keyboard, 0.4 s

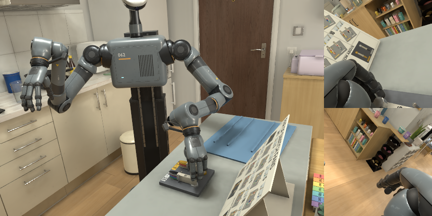R -470 272 899, 1 100 0, -9 0 -100, 96, tips 17 -13 122, 29 106 123, 6 107 125, -18 107 121. L 73 534 755, 0 100 -1, -20 1 98, 15, tips 16 -32 124, 25 -62 125, 6 -64 125, -13 -40 65. Base. Camera 596, -3 34 94, 100 7 0

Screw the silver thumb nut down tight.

L> x15 thumb 1 -4 -2 index 0 2 -1 middle 0 2 -1 ring 0 0 -3
